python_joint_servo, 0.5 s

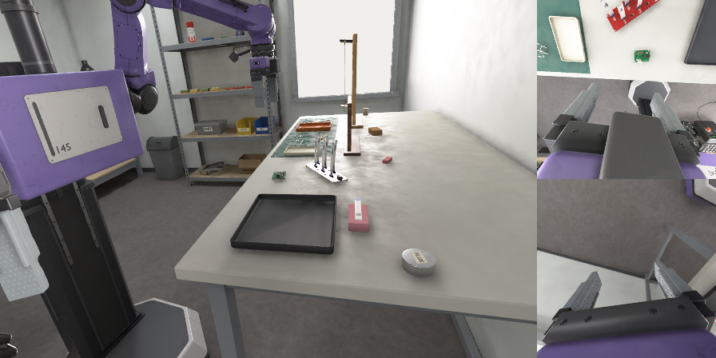R joints 123 62 65 85 63 107 134, 565 -413 187, 15 -8 -99, -52 84 -15, 94. L joints 160 -15 -31 103 48 -81 -13, 459 365 229, 0 0 -100, 0 -100 0, 94. Torso joints 664. Camera 816 -465 330, -39 85 -37, 92 38 -9
right.servo_j([2.140, 1.078, 1.131, 1.488, 1.099, 1.874, 2.341])
right.gripper.move(0.094)
left.servo_j([2.787, -0.260, -0.546, 1.796, 0.831, -1.409, -0.227])
left.gripper.move(0.094)
torso.move(0.664)

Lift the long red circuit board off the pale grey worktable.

right.servo_j([2.004, 0.932, 1.066, 1.495, 1.301, 1.235, 1.952])
left.servo_j([2.787, -0.260, -0.546, 1.794, 0.831, -1.412, -0.225])
